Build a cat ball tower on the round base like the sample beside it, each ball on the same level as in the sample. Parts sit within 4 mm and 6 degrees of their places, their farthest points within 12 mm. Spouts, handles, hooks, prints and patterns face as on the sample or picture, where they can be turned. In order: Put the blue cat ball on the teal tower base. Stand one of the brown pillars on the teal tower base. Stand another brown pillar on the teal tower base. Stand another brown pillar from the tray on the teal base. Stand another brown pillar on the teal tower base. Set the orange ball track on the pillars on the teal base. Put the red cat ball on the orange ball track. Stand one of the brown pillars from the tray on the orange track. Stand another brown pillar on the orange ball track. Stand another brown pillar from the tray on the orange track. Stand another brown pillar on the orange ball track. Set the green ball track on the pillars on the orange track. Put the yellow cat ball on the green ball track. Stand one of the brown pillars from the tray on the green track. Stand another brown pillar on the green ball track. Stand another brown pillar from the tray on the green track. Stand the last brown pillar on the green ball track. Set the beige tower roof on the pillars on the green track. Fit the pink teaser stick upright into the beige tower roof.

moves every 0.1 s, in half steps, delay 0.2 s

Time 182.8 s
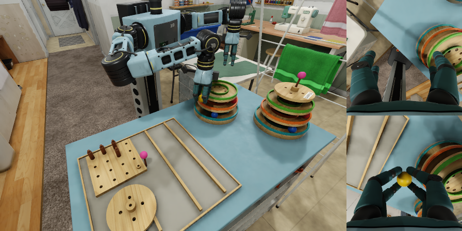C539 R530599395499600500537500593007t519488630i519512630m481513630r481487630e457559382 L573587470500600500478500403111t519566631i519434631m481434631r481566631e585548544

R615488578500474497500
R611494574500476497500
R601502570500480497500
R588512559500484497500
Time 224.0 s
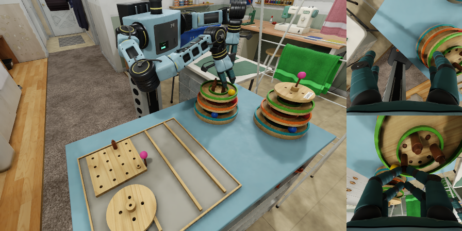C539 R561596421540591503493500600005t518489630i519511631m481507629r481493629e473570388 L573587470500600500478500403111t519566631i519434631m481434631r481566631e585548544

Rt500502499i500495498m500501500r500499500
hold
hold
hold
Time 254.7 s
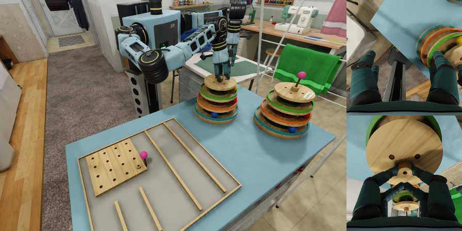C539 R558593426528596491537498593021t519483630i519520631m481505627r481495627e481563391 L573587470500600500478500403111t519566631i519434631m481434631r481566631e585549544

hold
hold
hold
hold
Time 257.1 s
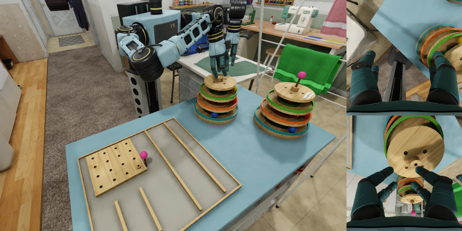C539 R550583419528595489541498591043t518471631i519530631m481524630r481476630e475559387 L573587471500600500478500403111t519566631i519434631m481434631r481566631e585549544

R396524401496526499500t500499500
R396528401496528499500m500501500
R396530398497528500500
R394530399497528500500
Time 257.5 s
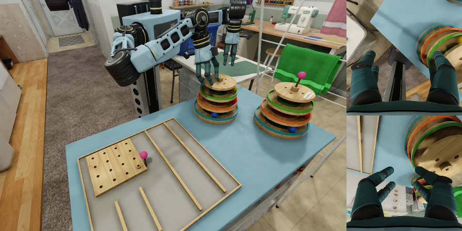C539 R534584402528595484552499585042t518472631i519530631m481528631r481472631e454560381 L573587470500600500478500403111t519566631i519434631m481434631r481566631e585548544

R396528401496530499500
R397528402496530499500
R397528402496530499500
R397530402496530499500
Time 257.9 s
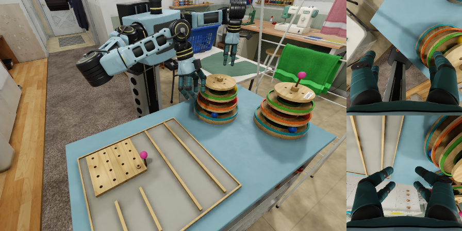C539 R517589385526594478565499576043t518471631i519530631m481529631r481472631e431559382 L572587470500600500478500403111t519566631i519434631m481434631r481566631e585548544

R397530402496530499500
R397530402494530500500
R397530402494528500500
R395532404496528499500e443474544
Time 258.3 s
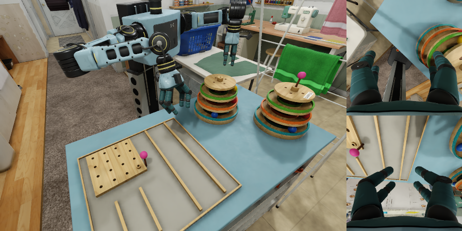C539 R501594369523593473577499564043t518471631i519530631m481529631r481472631e412554389 L572587470500600500478500403111t519566631i519434631m481434631r481566631e585548544

R397538405496526499500
R400546408496526499500
R407556412496524499500
R416566422496522499500
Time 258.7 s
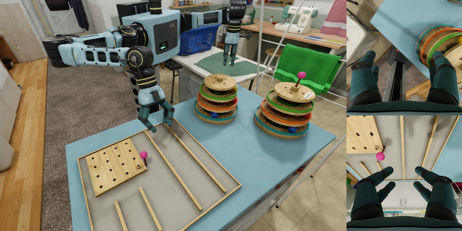C539 R484600352520593467586500551043t518471631i519530631m481529631r481472631e401549397 L572587470500600500478500403111t519566631i519434631m481434631r481566631e585548544

R432576435496518499500
R451580455496514499500
R469582474497508500500
R486574491
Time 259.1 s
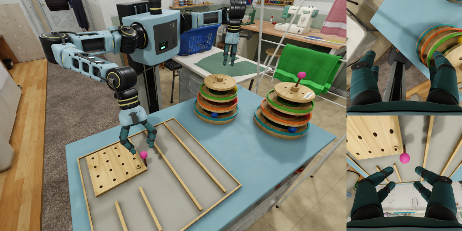C539 R470610338516592464592500540043t518471631i519530631m481529631r481472631e398547400 L572587470500600500478500403111t519566631i519434631m481434631r481566631e585548544

R496564499
R500548503
R500532503
hold
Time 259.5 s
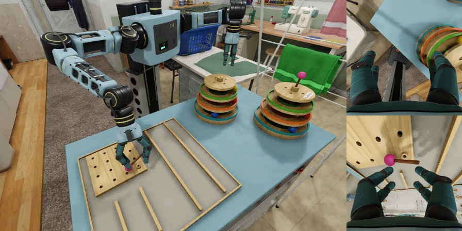C539 R466623335515591462593500537043t518471631i519530631m481529631r481472631e399548399 L572587470500600500478500403111t519566631i519434631m481434631r481566631e585548544

hold
hold
hold
hold
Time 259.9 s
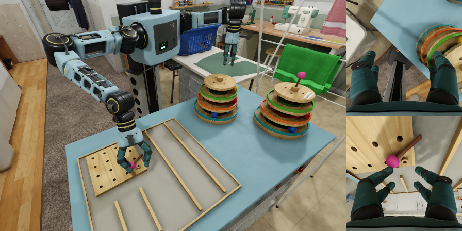C539 R466627335515591462593500537043t518471631i519530631m481529631r481472631e400548398 L572587470500600500478500403111t519566631i519434631m481434631r481566631e585548544

R501486501
R500472503t501501500
R500458503
R501456504
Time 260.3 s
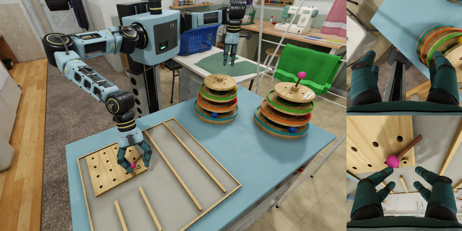C539 R466627335515591462593500537043t518471631i519530631m481529631r481472631e400548398 L572587470500600500478500403111t519566631i519434631m481434631r481566631e585548544

R500466503
R500480503t499500500
hold
hold
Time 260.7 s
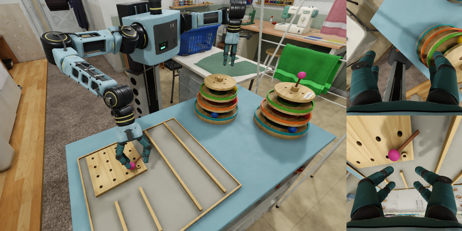C539 R466621335515591462593500537042t519471631i519530631m481529631r481472631e399547399 L572587470500600500478500403111t519566631i519434631m481434631r481566631e585548544

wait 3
R501498504
hold
hold
R501498504
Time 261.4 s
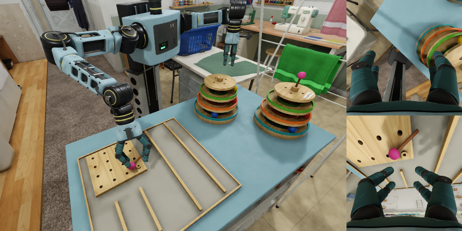C539 R466620335515591462593500537042t518471631i519530631m481529631r481472631e399547399 L572587470500600500478500403111t519566631i519434631m481434631r481566631e585548544

hold
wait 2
R499498501504508496500t500506500i500494500m500494500r500505500
R496496501507518493500t500512500i500488500m500488500r500511500
R493496501510530487500i500488500
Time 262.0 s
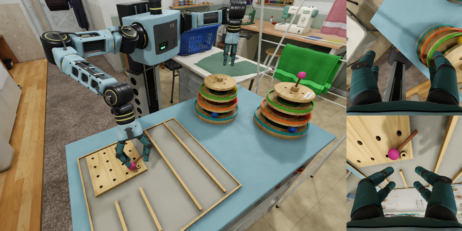C539 R466620335515591462593500537042t518471631i519529631m481529631r481472631e399547399 L572587470500600500478500403111t519566631i519434631m481434631r481566631e585548544

R491496503513538485500t500508498i500487497m500487497r500513497
R491498503516544482500t500502500i500496500m500496500r500503500
R490498504519546482500t500509497i500487495m500487495r500512496
R490498504517546483500t500517493i500476488m500476488r500523489
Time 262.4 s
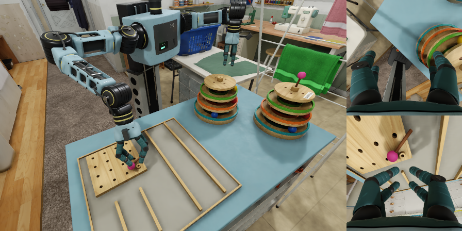C539 R465620335515592465597492521017t518483630i519516630m481516630r481484630e399547399 L572587470500600500478500403111t519566631i519434631m481434631r481566631e585548544

R490498504517546483500t500502499i500495499m500495499r500504499
R491498506517546483500t500493503i500509504m500510504r500492504
R490500507519544485500
R490500507517546486500r500492503e499510499
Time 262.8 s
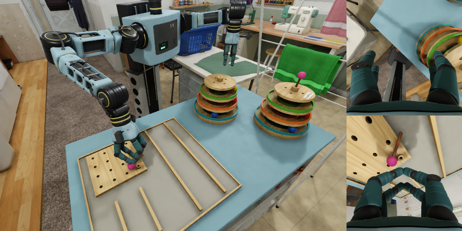C539 R464620335516594471598481493000t518491628i519505626m481506627r481492627e399547399 L572587470500600500478500403111t519566631i519434631m481434631r481566631e585548544

R490502507517546486500
R491500508517546486500
R490502510519546488500
R490502510519546490500i500501500
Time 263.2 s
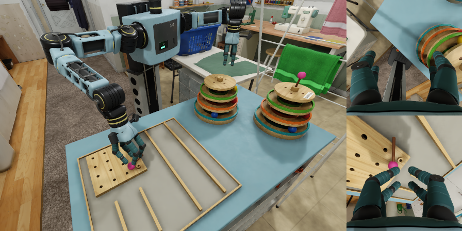C539 R463620336517596476591475466016t518484631i519516631m481517631r481483631e398548400 L572587470500600500478500403111t519566631i519434631m481434631r481566631e585548544

R493502510519548490500
R493502510519548490500
R493502510519548490500
R491504511519546490500
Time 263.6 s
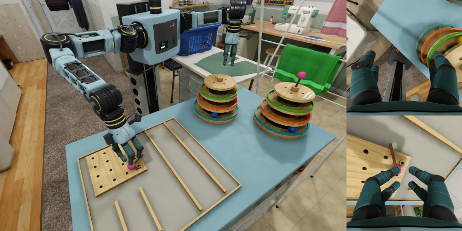C539 R461621337517597482577475441017t518484631i519517631m481517631r481483631e398548400 L572587470500600500478500403111t519566631i519434631m481434631r481566631e585548544

R493504513517546492500
R493504513517546492500
R494502511518548493500
R494502511518548493500
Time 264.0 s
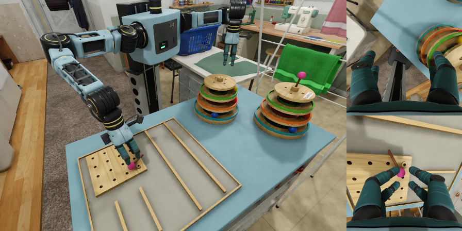C539 R460622339518597487557479421017t518484631i519517631m481517631r481483631e399548400 L572587470500600500478500403111t519566631i519434631m481434631r481566631e585548544

R497502511520548495500
R496504513518548496500
R496504513518548496500
R496504513518548496500
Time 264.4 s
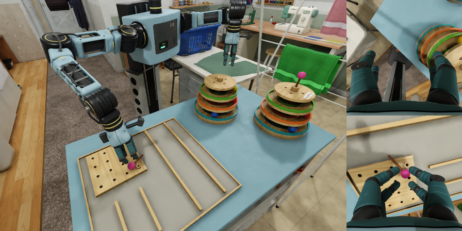C539 R459623341519598493533487406017t518484631i519517631m481517631r481483631e399548399 L572587470500600500478500403111t519566631i519434631m481434631r481566631e585548544

R498502513520548497500
R498502513520546497500
R498502513518546499500
R500502511518546499500
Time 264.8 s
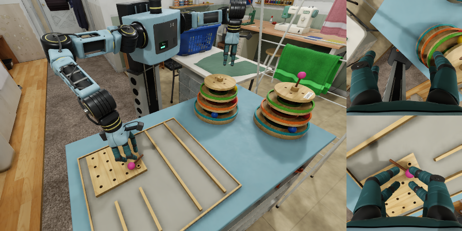C539 R459623342519598498506497400017t518484631i519517631m481517631r481483631e399548399 L572587470500600500478500403111t519566631i519434631m481434631r481566631e585548544

R500502511520548500500
R501500513520548500500
R501500513520548503500
R503500511520548503500
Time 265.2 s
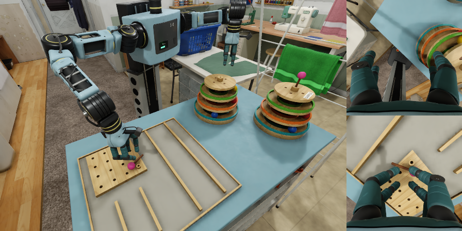C539 R459624344520598504479508402017t518484631i519517631m481517631r481483631e400548398 L572587470500600500478500403111t519566631i519434631m481434631r481566631e585548544

R503500511520548503500
R503500511520548503500
R503500511518546505500
R504500510518546505500
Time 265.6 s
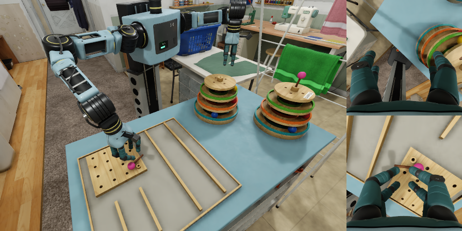C539 R459624346520598509453518413017t518484631i519517631m481517631r481483631e401549397 L572587470500600500478500403111t519566631i519434631m481434631r481566631e585548544

R504500510520546506500
R504500507520548506500
R506500509521548507500
R504498507520546509500
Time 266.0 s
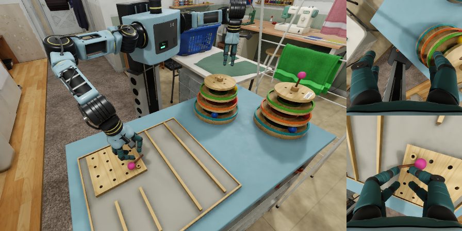C539 R460625347520597515432525431017t518484631i519517631m481517631r481483631e402549396 L572587470500600500478500403111t519566631i519434631m481434631r481566631e585548544

R506498509520546509500
R504498507518546510500
R506500506518546510500
R506500506518546510500
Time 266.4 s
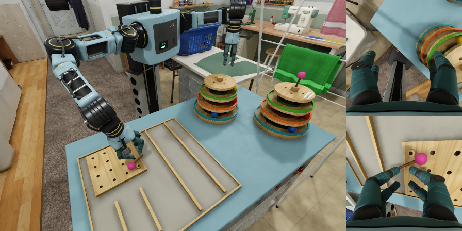C539 R461625348520596520415528455017t518484631i519517631m481517631r481483631e404550395 L572587470500600500478500403111t519566631i519434631m481434631r481566631e585548544

R507500504520546512500
R507498504520546512500
R507498504521546513500
R508498503520546512500
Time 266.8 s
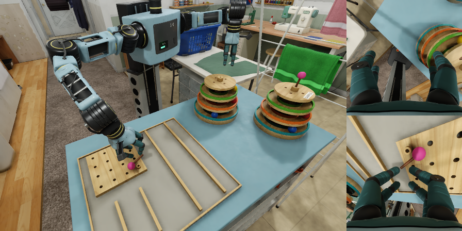C539 R462625349520595525405525481017t518484631i519517631m481517631r481483631e405552394 L572587470500600500478500403111t519566631i519434631m481434631r481566631e585548544

R508500503520546514500
R507500502520544514500
R507500502521544516500
R506500500521544516500
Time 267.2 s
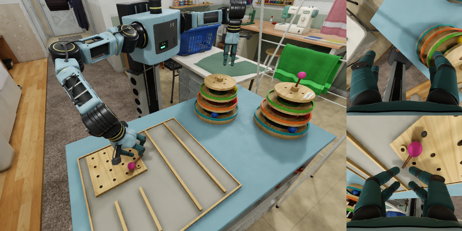C539 R463625349521593531402519509017t518484631i519517631m481517631r481483631e407553392 L572587470500600500478500403111t519566631i519434631m481434631r481566631e585548544

R507502502520544517500
R506502500517538514500
R504500501513532513500
R503500500508522509500
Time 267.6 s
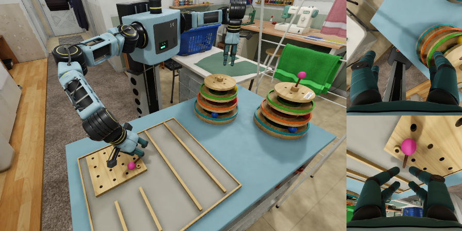C539 R464625349521591536407507535017t518484631i519517631m481517631r481483631e410555390 L572587470500600500478500403111t519566631i519434631m481434631r481566631e585548544

R501498501506514506500
hold
R500498503
hold
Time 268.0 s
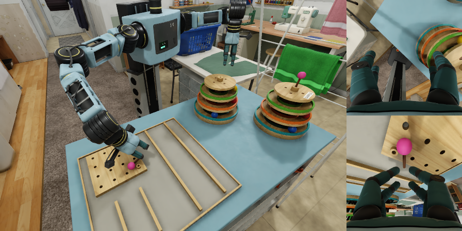C539 R465626348521590538412500547017t518484631i519517631m481517631r481483631e412557389 L572587470500600500478500403111t519566631i519434631m481434631r481566631e585548544

hold
R500510503
R499522501
R499532501
R497534500
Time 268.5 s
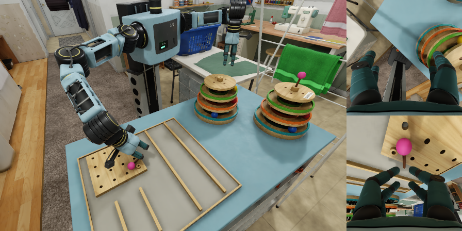C539 R465626348521590539412500547017t518484631i519517631m481517631r481483631e412557389 L572587470500600500478500403111t519566631i519434631m481434631r481566631e585548544

R497528500
R499522501
hold
hold
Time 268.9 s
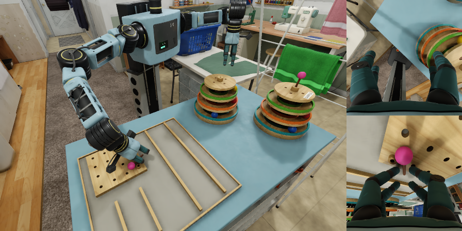C539 R464632348521590539412500547017t518484631i519517631m481517631r481483631e414559389 L572587470500600500478500403111t519566631i519434631m481434631r481566631e585548544

Rt501499500
hold
Rt501498501
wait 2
R500502506t501497501
R501502507
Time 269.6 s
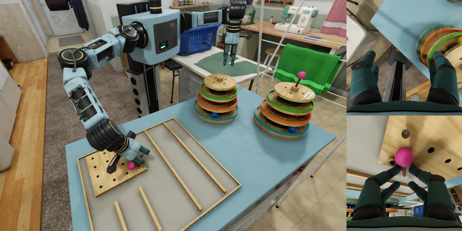C539 R464632348521590538412501547017t518484631i519517631m481517631r481483631e414559389 L572587470500600500478500403111t519566631i519434631m481434631r481566631e585548544

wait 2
R501504504
Rt500497501
hold
Rt500497502
hold
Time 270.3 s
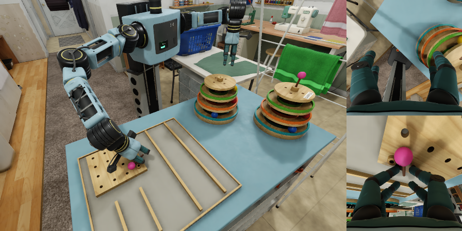C539 R465632348521590538412501547018t519483631i519517631m481517631r481483631e414559389 L572587470500600500478500403111t519566631i519434631m481434631r481566631e585548544

R500502503t500490502i500507500m500507500r500493500
R499492504t500485501i500510500m500510500r500490500
R500480503501502501500t500483500
R497470494501510501500t500486500
R492466483500518500500t500498499
R485474473499528501500t500505499
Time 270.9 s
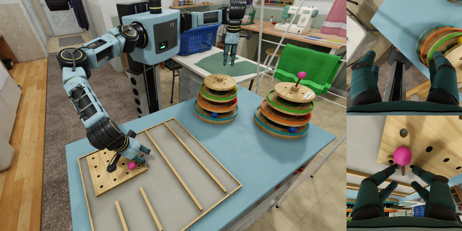C539 R465632349521590538412500547037t519471632i519525631m481525631r481475631e413558389 L572587470500600500478500403111t519566631i519434631m481434631r481566631e585548544

R481488466499532501500
R484504466499528501500
R486516471499522501500t500502500
R492522483
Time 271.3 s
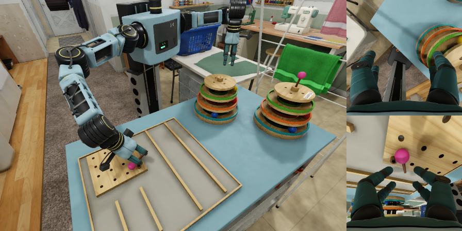C539 R463627345525590535419500558040t519471631i519527631m481527631r481473631e412557389 L572587470500600500478500403111t519566631i519434631m481434631r481566631e585548544

R496520493
R497514500
hold
hold
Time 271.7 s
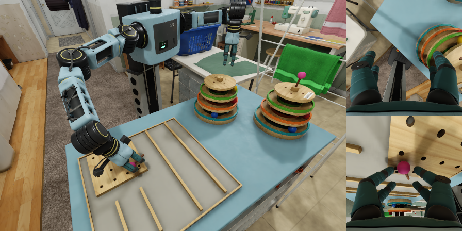C539 R461631340528590533425499566038t519473631i519527631m481527631r481473631e414558389 L572587470500600500478500403111t519566631i519434631m481434631r481566631e585548544

R500498503
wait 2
R501498501t500504500i500495500m500495500r500505500
hold
Rt500504500i500495500m500495500r500505500
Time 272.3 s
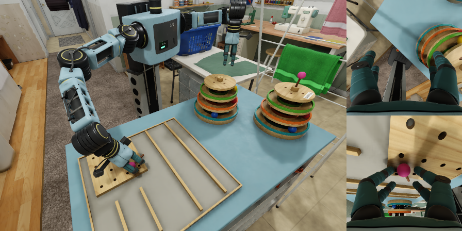C539 R461632340528591532425500566038t519473631i519527631m481527631r481473631e414559389 L572587470500600500478500403111t519566631i519434631m481434631r481566631e585548544

Rt500504500i500496500m500496500r500504500
Rt500507498i500489497m500489497r500511497
R500496503t500503500i500498500m500498500r500502500
R500488503t500507498i500488496m500488496r500512496
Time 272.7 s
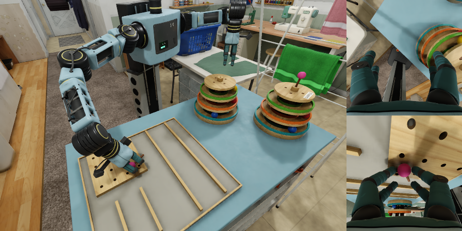C539 R461632340528591532425500566028t519477631i519522631m481522631r481478631e414559388 L572587470500600500478500403111t519566631i519434631m481434631r481566631e585548544

R500476503t500508497i500487495m500489496r500511496
R500468503t500508498i500487496r500510497
R500466503t500506499i500491498m500497500r500503500
R500476506t500504500i500494499m500503502r500497502
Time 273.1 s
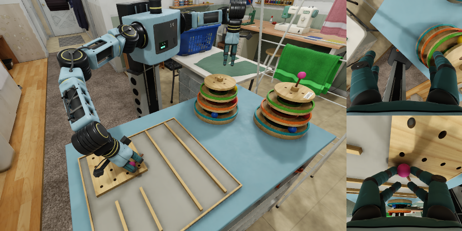C539 R461630340528591532425500566021t519481630i519518630m481512628r481488628e414558389 L572587470500600500478500403111t519566631i519434631m481434631r481566631e585548544

R500486503t500503499i500496499m500506502r500494502
R500494503t500502499i500496499m500506502r500494502
Rt500501500i500497500m500506502r500494502
Ri500498500
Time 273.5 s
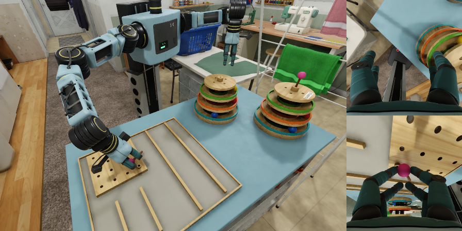C539 R462626340528591532425500566022t519481631i519519631m481510628r481490628e413557389 L572587470500600500478500403111t519566631i519434631m481434631r481566631e585548544

Rt500501500m500503501r500497501
R499488504499500499500i500499500m500503501r500497501
R500472506i500499499
R503446509493492496500
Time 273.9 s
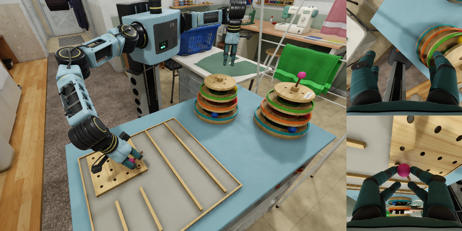C539 R462626340528591532425500566023t519480631i519519631m481516630r481484630e413557389 L572587470500600500478500403111t519566631i519434631m481434631r481566631e585548544

R507420516487482490500t500501500
R514400526482474484500e459472523
R522390537478466480500e456474529
R532394550476462478500
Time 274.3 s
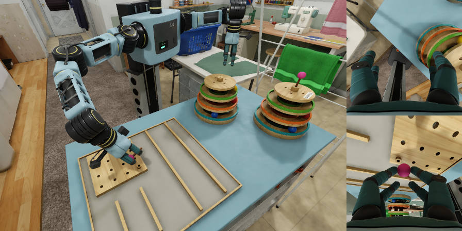C539 R462619341528591530422503563024t519480631i519520631m481517631r481482631e410555391 L572587470500600500478500403111t519566631i519434631m481434631r481566631e585548544

R539402557473460478500i500499500m500501500
R546416564473460478500
R550428566475460477500r500499500
R553438569475460477500
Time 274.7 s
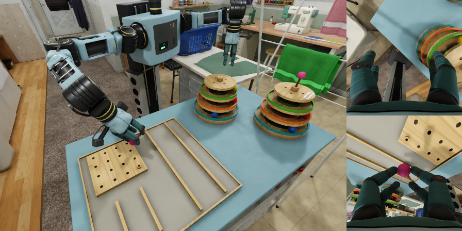C539 R467602347533591524413520545024t519480631i519520631m481518631r481482631e403550396 L572587470500600500478500403111t519566631i519434631m481434631r481566631e585548544

R554446570475460477500
R555454572475460477500
R558460572475460477500
R557466570474460476500
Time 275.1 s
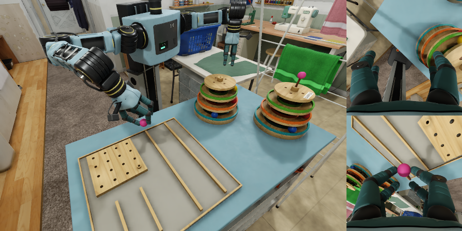C539 R475592358540590518409536521024t519480631i519520631m481518631r481482631e398547400 L572587470500600500478500403111t519566631i519434631m481434631r481566631e585548544

R558472569474460476500
R558474569474460476500
R558476569475460477500
R557478567475460477500
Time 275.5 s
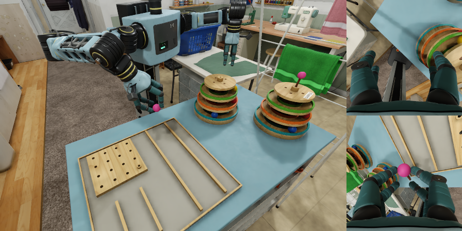C539 R484586369547587515413548494024t519480631i519520631m481518631r481481631e395546403 L572587470500600500478500403111t519566631i519434631m481434631r481566631e585548544

R557478567475460477500e503512494
R558478566474460476500
R560478565474462476500
R558480563474462476500
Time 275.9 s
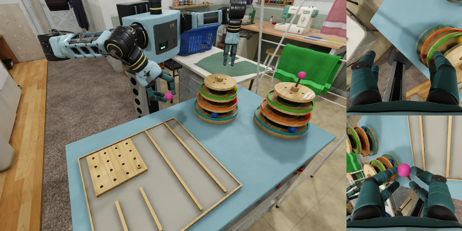C539 R494582379555583514424556468024t519480631i519520631m481518631r481481631e395547404 L572587470500600500478500403111t519566631i519434631m481434631r481566631e585548544

R558478563475462477500
R560478565475460477500
R561478563473460478500
R563478565472460477500
